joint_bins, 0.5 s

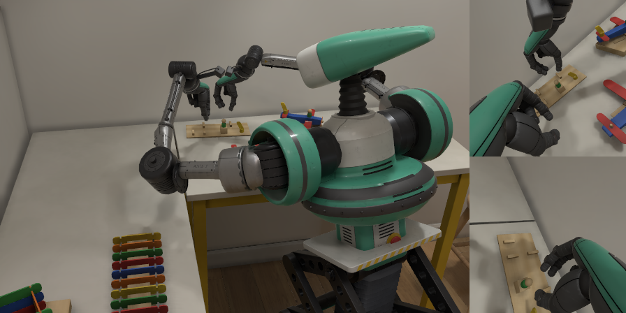R joints 115 11 -94 58 -99 59 -151, 722 25 112, -1 0 -100, 92 38 0, 27, tips 15 26 124, 23 68 125, 6 68 125, -10 40 66, -21 39 60. L joints 82 45 -42 97 78 -80 9, 610 152 152, -7 -16 -99, -82 57 -3, 7, tips 15 -31 124, 15 -62 126, 7 -43 74, -10 -40 66, -21 -39 60. Torso joints 117. Base. Camera -713 762 828, 76 -41 -50, -47 -88 1

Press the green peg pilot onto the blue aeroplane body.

123 123 126 122 125 123 129 73 128 128 128 128 128 128 128 128 128 128 128 128 128 128 128 134 136 118 136 96 128 197 17 128 128 128 128 128 128 128 128 128 128 128 128 128 128 128 127 128 128 128
